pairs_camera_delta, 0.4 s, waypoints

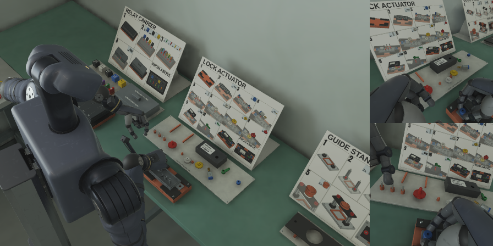R -122 157 1690, -13 36 92, 87 -41 28, 4, tips 16 34 124, 15 61 125, 7 45 63, -10 43 56, -22 42 51. L -176 44 1686, 25 94 23, -91 30 -28, 14, tips 15 -26 125, 16 -67 125, 6 -44 74, -10 -40 66, -22 -39 60. Camera 1388, -1 -68 -73

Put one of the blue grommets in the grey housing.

R: position x=+0 y=+0 z=+0 grip=+5 thumb thumb_x=+0 thumb_y=-4 thumb_z=+0 index index_x=+0 index_y=+4 index_z=+0 middle middle_x=+0 middle_y=+0 middle_z=+0 ring ring_x=+0 ring_y=+0 ring_z=+0 little little_x=+0 little_y=+0 little_z=+0 | L: position x=+0 y=+0 z=+0 grip=+1 thumb thumb_x=+0 thumb_y=+0 thumb_z=-1 index index_x=+0 index_y=+0 index_z=+0 middle middle_x=+0 middle_y=+0 middle_z=-1 ring ring_x=+0 ring_y=+0 ring_z=+0 little little_x=+0 little_y=+0 little_z=+0
